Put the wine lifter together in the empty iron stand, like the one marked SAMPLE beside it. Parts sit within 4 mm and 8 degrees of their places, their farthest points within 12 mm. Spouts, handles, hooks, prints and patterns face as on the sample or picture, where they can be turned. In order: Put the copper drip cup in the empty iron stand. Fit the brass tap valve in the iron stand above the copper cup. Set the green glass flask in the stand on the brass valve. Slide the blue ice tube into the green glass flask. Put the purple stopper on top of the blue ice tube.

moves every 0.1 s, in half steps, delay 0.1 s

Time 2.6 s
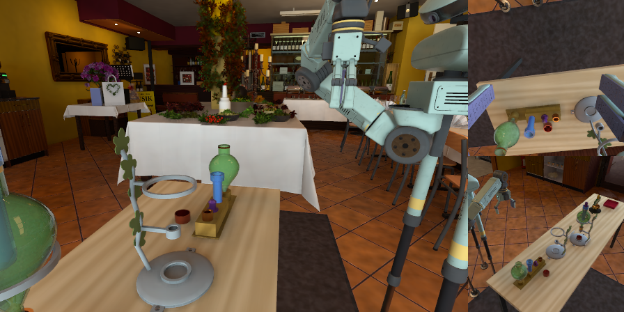C516 R561512400500600500469500405120e568492480

hold
B505501500
B518504500
B531508500
B537509500
B533508500
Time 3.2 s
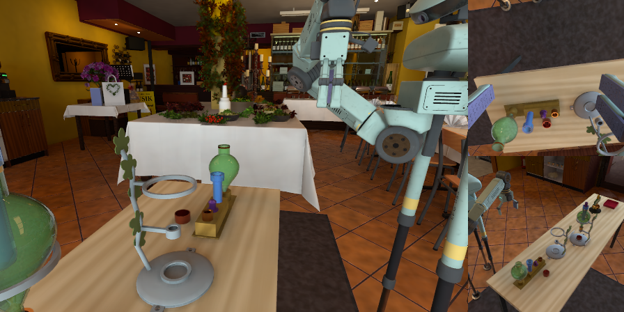C516 R552512401500600500469500405120e562492481

B518504500
hold
hold
hold
hold
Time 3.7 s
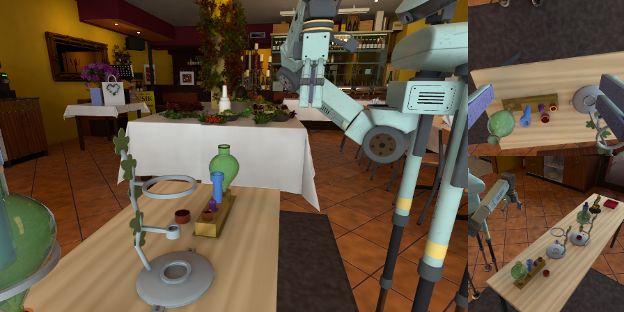C516 R546512401500600500469500405120e552493481

hold
hold
R481512506502500504460
R456528515503500507460
R432544524503500512460
R416554529504502514460
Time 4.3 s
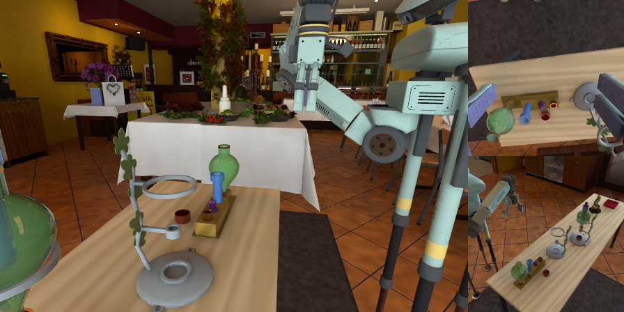C516 R541515403497600501469500405114e552494482

R408558530506502517460
R406560531506502517467
R406560531506500517500
R406558531506500517500
R407558533506502519500
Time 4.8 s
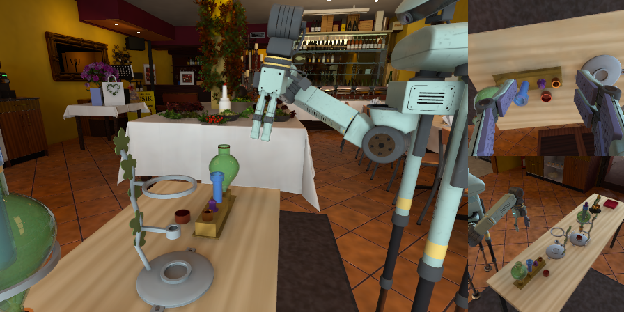C516 R518530411484599506468500405070e549504488

R405560533506502519500
R406558531506500517500
R405560532506500517500
R406558531506502519500
R406560531506502519500
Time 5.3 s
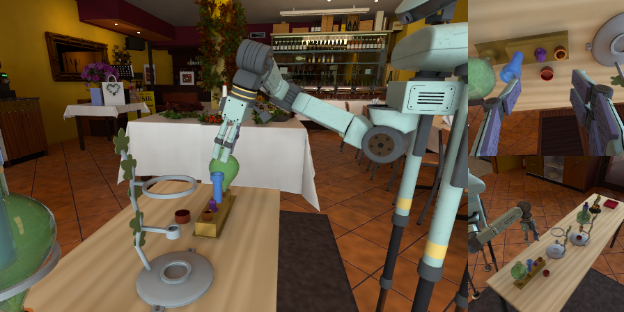C516 R493546419470595511467501406064e547513491

R408562530506500519500
R415568529504500518500
R424578525504500520500
R437588521506500519500
R459592512506500517500
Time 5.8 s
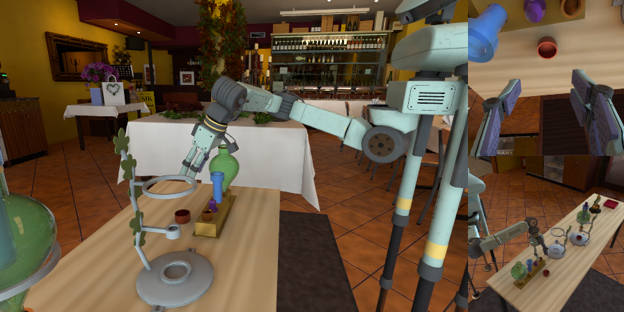C516 R470564427456588517466501406064e545521492

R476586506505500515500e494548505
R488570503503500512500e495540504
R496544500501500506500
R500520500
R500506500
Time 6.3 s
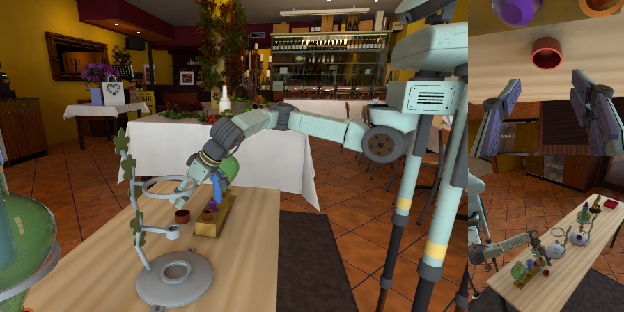C516 R464583429447582520465501406064e544531493

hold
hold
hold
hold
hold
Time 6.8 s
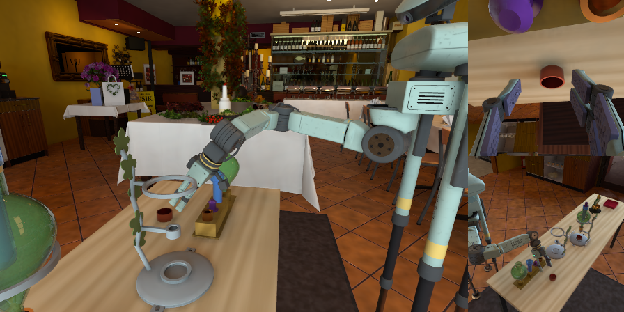C516 R464584429447582520465500406064e544531493

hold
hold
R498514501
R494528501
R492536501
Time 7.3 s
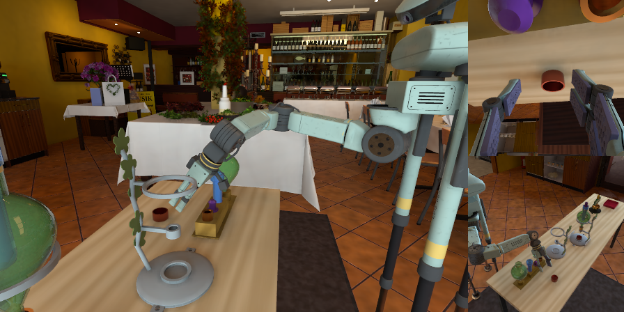C516 R464585429447582520465500406064e544532493

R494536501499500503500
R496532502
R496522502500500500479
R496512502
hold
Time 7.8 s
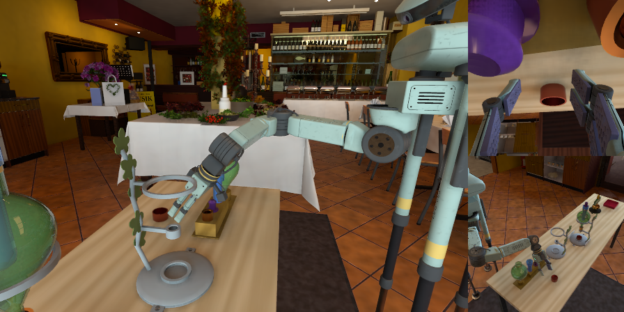C516 R462593429446582520465500406064e543536493

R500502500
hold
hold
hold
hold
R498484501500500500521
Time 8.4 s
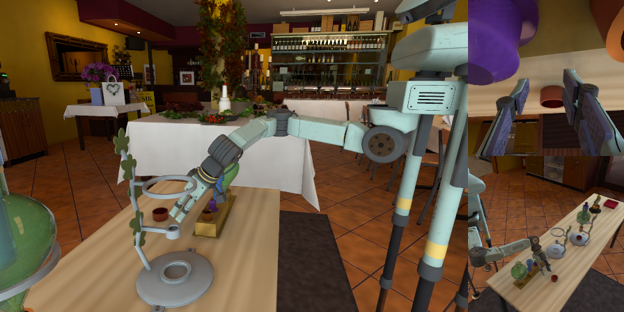C516 R462594429446582520465500406043e543536493

R494468501500498500500
R469466505500492500500
R445476509500484500500
R437490511500480500500
R441498511500482500500e497514497
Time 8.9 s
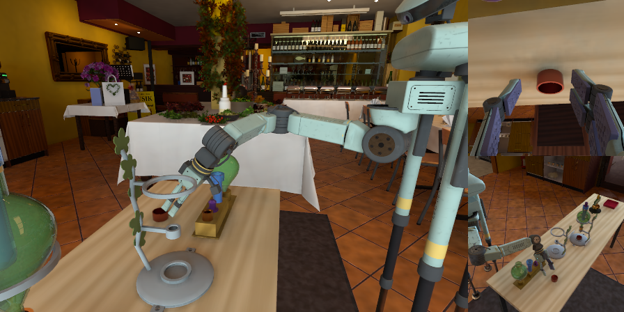C516 R456588430445582517471500404064e543533493

R458502508500486500500
R472504506499490503500
R486500502
hold
hold
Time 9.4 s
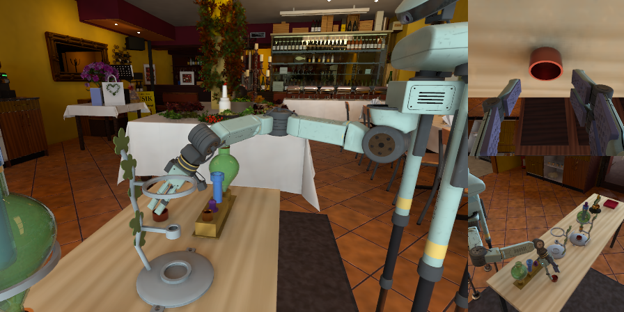C516 R446588432443582510482500402064e542536492

hold
R496514502
R494526501
R494530501501500497500
R496522500502500499479
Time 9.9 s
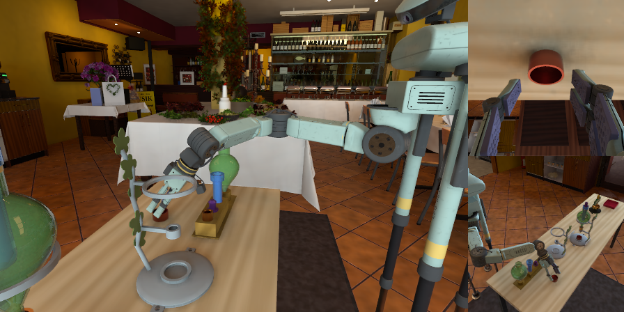C516 R445592432443582510482500402064e542537492

R496512500500500500500
R498506501
hold
hold
hold
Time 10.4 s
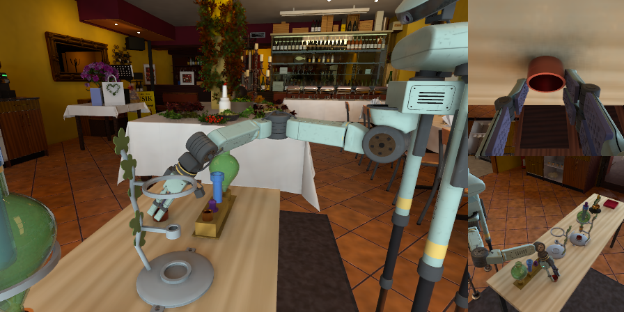C516 R444594432444582510482500402046e541538491

R500476500
R502448499
R509420490500496500500
R522410475500490500500
R546432451500480500500e510470507
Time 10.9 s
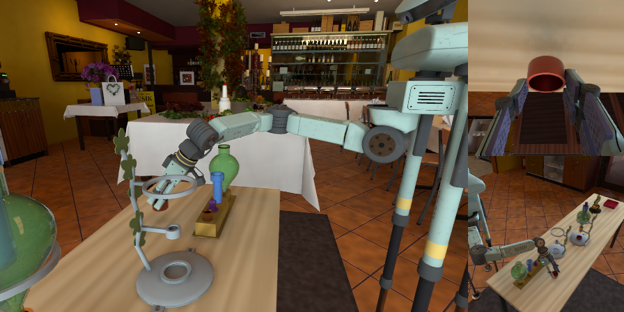C516 R445585432444582510483500402046e542533491

R567468429500472500500
R577492417500468500500
R580498414500466500500
R578502415500466500500
R581506411499466498500e497504497
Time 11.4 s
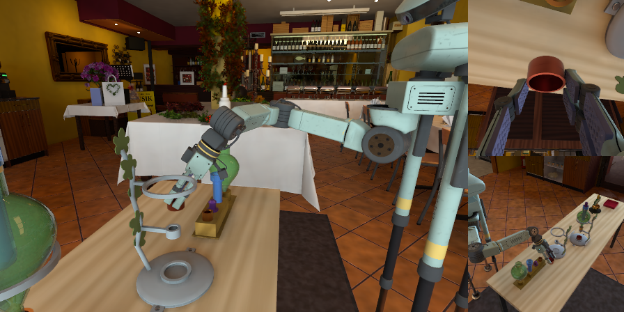C516 R463575412442582494510500401046e544528493

R580510414499466498500e491510491
R578516415499466498500e488514488
R575524414500466500500
R562532413500468500500
R518540413499476498500
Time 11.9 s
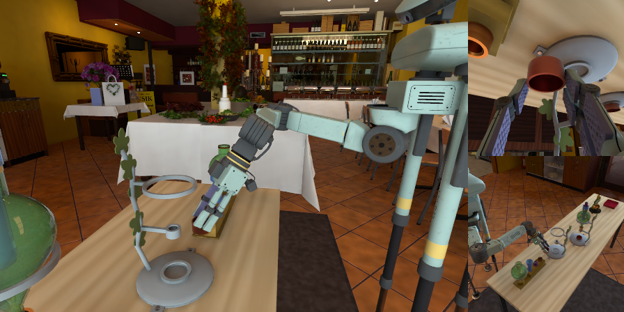C516 R484579389447582477540500408046e542530490

R472542418499484498500
R439538433500490500500
R429526449
R439512466
R458504479
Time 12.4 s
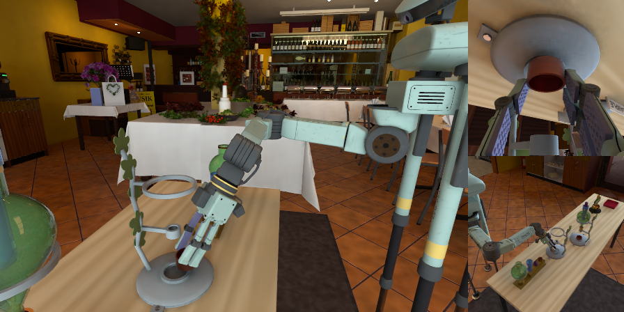C516 R474588371450582472550500413046e533535476

R479500492
hold
R498500501
hold
hold
R500510500
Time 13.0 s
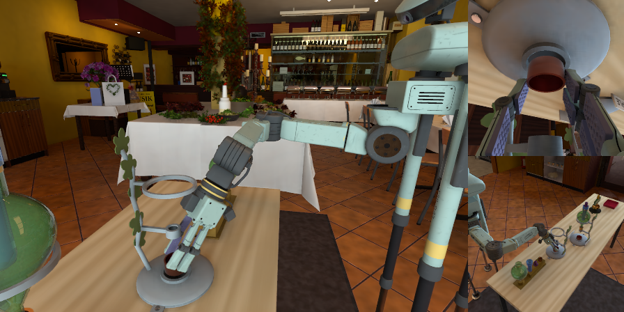C516 R470589369450582472549500413046e531536472

R500518500e500516500
R500516500e498516501
R498508501500500500513
hold
hold
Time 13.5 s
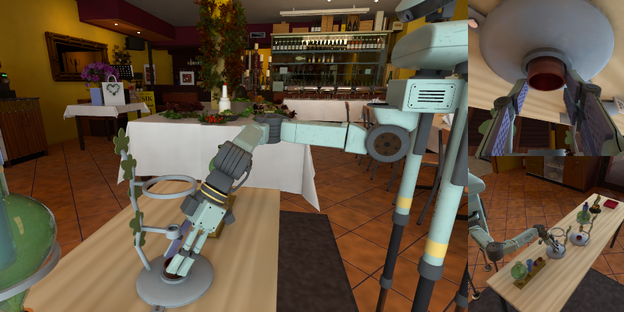C516 R470592369450582472549500413050e531538472

hold
hold
hold
hold
R520488511
R541474523
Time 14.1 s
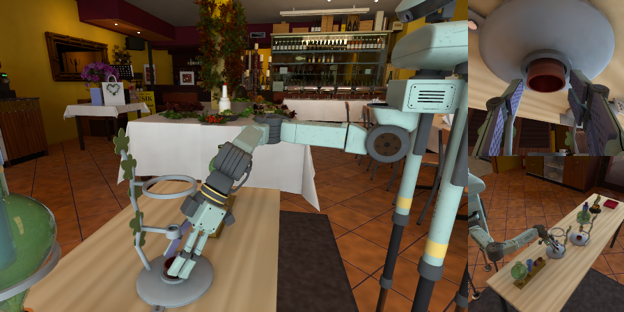C516 R470592369450582472549500413059e531539472

R559458539501500497500
R565450552504500494500
R541456572508500483500
R510468585515500474500e524472535
R486476592519500465500
